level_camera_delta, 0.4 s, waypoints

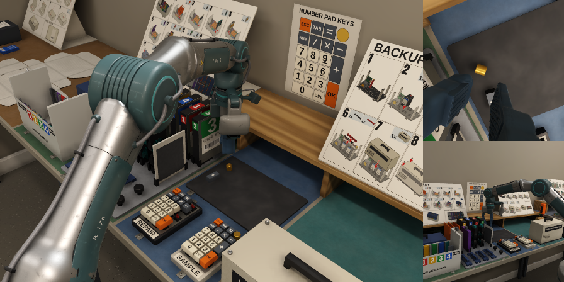R 43 608 854, 1 100 -7, 10 -7 -99, 25. Base. Camera 699, 0 57 82, 100 0 0

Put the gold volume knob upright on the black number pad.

R498514503494585502500 B500500500
